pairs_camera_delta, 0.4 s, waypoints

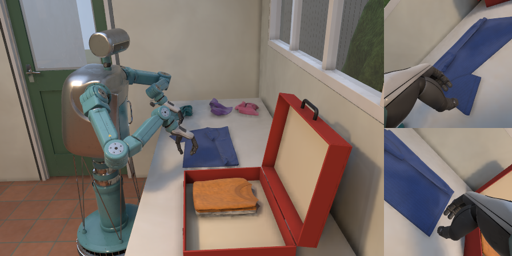R -25 111 1487, 4 93 38, 100 -3 -2, 31, tips 15 24 124, 21 70 125, 4 70 126. L -100 -24 1819, 4 92 38, -100 4 3, 30, tips 14 -24 124, 21 -69 125, 4 -70 125. Base. Camera 749, -5 -92 -38

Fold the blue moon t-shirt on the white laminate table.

R: position x=+8 y=+59 z=+31 rotation rx=+0.0 ry=+0.0 rz=-0.1 grip=+1 thumb thumb_x=+0 thumb_y=+0 thumb_z=+0 index index_x=+0 index_y=+0 index_z=+0 middle middle_x=+0 middle_y=-1 middle_z=+0 | L: position x=-6 y=+62 z=+33 rotation rx=+0.0 ry=+0.0 rz=+0.0 grip=-1 thumb thumb_x=+0 thumb_y=+0 thumb_z=+0 index index_x=+0 index_y=+0 index_z=+0 middle middle_x=+0 middle_y=+0 middle_z=+0 | base forward=+0 left=+0 turn_left=+0.0
